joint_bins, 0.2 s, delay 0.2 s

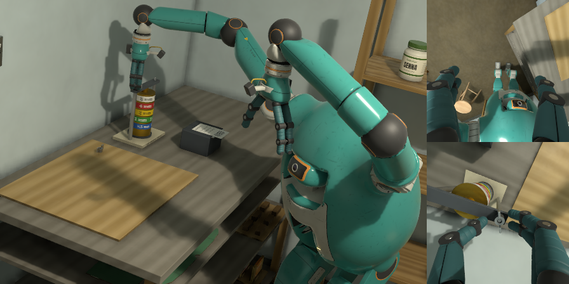R joints 59 124 -58 66 124 -88 -90, 308 -713 1021, 0 1 -100, 56 83 0, 35, tips 0 -27 145, 12 25 146, -12 26 146. L joints 140 60 -67 90 -57 115 -18, 423 121 1205, 0 0 -100, 0 -100 0, 126, tips 0 75 145, 12 -74 147, -12 -74 147. Torso joints 411. Base. Camera 1378 1222 1774, -55 -74 -39, -83 53 15

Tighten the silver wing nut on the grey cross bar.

128 128 128 128 128 128 128 45 128 130 128 128 126 128 128 126 128 128 128 128 128 128 128 128 255 128 128 128 128 128 128 128 128 128 128 128 128 128
